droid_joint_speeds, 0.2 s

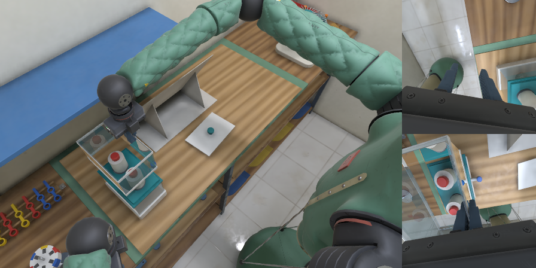R joints 100 12 -98 94 -82 82 -93, 729 178 319, 1 2 -100, -11 -99 -2, 4. L joints 108 85 -114 131 87 -84 -77, 537 458 250, 0 0 -100, 84 -54 0, 43. Torso joints 773. Base. Camera 278 432 1021, 33 -46 -82, -82 -57 0

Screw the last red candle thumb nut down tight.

[-0.14, -0.03, -0.15, -0.01, -0.15, -0.18, 0.02, 1.00, 0.00, 0.00, 0.00, 0.00, -0.01, 0.01, 0.00, 0.61, 0.004, 0.000, 0.000, 0.00]
